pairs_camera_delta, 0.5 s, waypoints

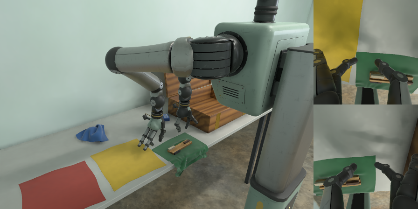R 157 140 1260, 0 91 41, 77 -26 58, 42, tips 0 -31 145, 23 102 129, 0 29 147, -23 101 130. L -3 197 1129, -3 92 39, 70 -26 66, 42, tips 0 31 145, 23 -100 131, 0 -28 147, -23 -103 129. Base. Camera 684, 2 -91 -41

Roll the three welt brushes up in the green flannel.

R: position x=+0 y=+21 z=+9 grip=-14 thumb thumb_x=+0 thumb_y=+5 thumb_z=+0 index index_x=+0 index_y=+0 index_z=-1 middle middle_x=+0 middle_y=-5 middle_z=+0 ring ring_x=+0 ring_y=+1 ring_z=-1 | L: position x=+0 y=+21 z=+10 rotation rx=+0.0 ry=-0.1 rz=+0.1 grip=-22 thumb thumb_x=+0 thumb_y=-8 thumb_z=-1 index index_x=+0 index_y=-2 index_z=-2 middle middle_x=+0 middle_y=+6 middle_z=-1 ring ring_x=+0 ring_y=+1 ring_z=+0 | base forward=+0 left=+0 turn_left=+0.0
